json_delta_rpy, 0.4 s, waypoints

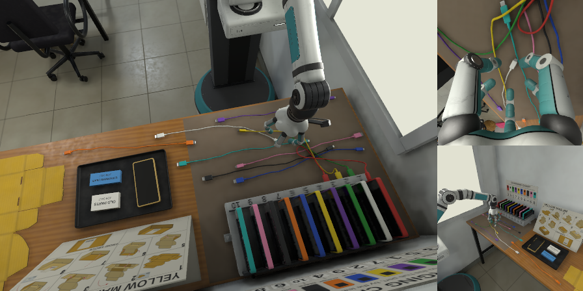R 680 -19 890, -8 -1 -100, 25 -97 -1, 61, tips 0 -38 147, 37 -12 147, 23 31 146, -23 31 147, -37 -12 147. Base. Camera 977 -294 1599, -38 6 -92, 20 98 -2

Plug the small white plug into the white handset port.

{"arm": {"position": {"x": -9.8, "y": -19.9, "z": -47.6}, "rotation": {"roll": -3.3, "pitch": 1.2, "yaw": 16.1}, "thumb": {"thumb_x": 0.0, "thumb_y": -0.1, "thumb_z": 0.0}, "index": {"index_x": 0.1, "index_y": 0.1, "index_z": -0.1}, "middle": {"middle_x": 0.1, "middle_y": 0.0, "middle_z": -0.1}, "ring": {"ring_x": -0.1, "ring_y": 0.0, "ring_z": 0.0}, "little": {"little_x": 0.6, "little_y": 0.4, "little_z": -0.1}}, "base": {"forward": 0.1, "left": 0.0, "turn_left": 0.0}}
